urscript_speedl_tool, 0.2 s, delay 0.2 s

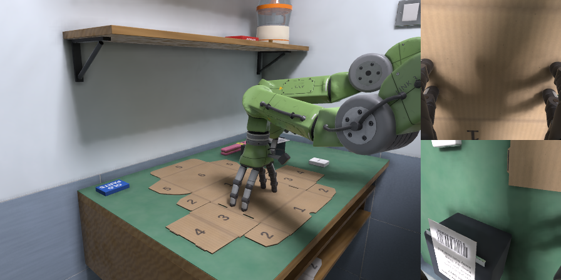R 260 316 1048, 31 88 35, -59 47 -66, 126, tips 18 -101 127, 18 97 132, -18 97 133, -18 -102 129. L 126 351 743, 0 100 0, -66 0 -75, 126, tips 19 75 146, 18 -74 147, -18 -74 147, -18 75 146. Base. Camera 366, 0 26 97, 100 -1 0

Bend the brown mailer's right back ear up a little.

speedl(in_tool([0.003, 0.017, -0.113, -0.18, -0.01, 0.02]), a=5) # right
rq_move(0) # right
set_thumb([0.000, 0.000, 0.000]) # right
set_index([0.000, 0.011, -0.012]) # right
set_middle([0.000, 0.010, -0.011]) # right
set_ring([0.000, 0.000, 0.000]) # right
speedl(in_tool([0.000, 0.000, 0.000, 0.00, 0.00, 0.00]), a=5) # left
rq_move(14) # left
set_thumb([0.000, 0.000, 0.000]) # left
set_index([0.000, 0.000, 0.000]) # left
set_middle([0.000, 0.000, 0.000]) # left
set_ring([0.000, -0.005, 0.004]) # left
set_base([0.000, 0.000, 0.00])
